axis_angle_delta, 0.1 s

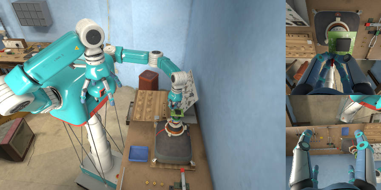R 364 -245 1418, 0 0 -100, 48 88 1, 126, tips 0 -73 123, 72 0 123, 0 72 123, -72 0 123. L 546 137 1083, -5 -1 -100, 91 -42 -4, 2, tips 0 6 122, 9 0 123, 0 -9 122, -7 0 122. Base. Camera 706 -630 1806, -33 70 -63, 91 42 -1

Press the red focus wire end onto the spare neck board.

right position: 0.1 0.0 0.0
left position: -0.1 0.1 -1.2; rotation: 0.27 0.95 -0.12 0.3; gripper: 0.0; thumb: 0.1 -2.6 -2.2; index: -4.0 0.0 -4.1; middle: 0.1 3.7 -3.6; ring: 3.6 0.0 -3.6
base: 0.0 0.0 0.0
